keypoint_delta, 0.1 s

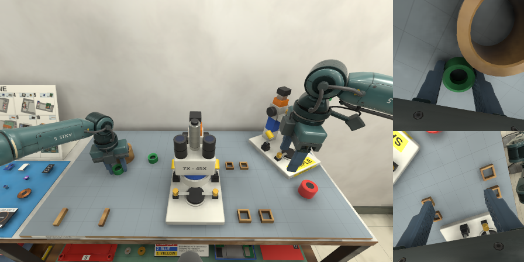R 243 331 324, -1 100 2, -16 2 -99, 67. L -293 511 430, 0 100 0, 96 0 27, 37. Base. Head -2 38. Camera 1336, 0 61 79, 100 0 0

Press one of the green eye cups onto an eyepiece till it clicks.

R550527507504501497497499498 L500500500487500497513500504 B500500500
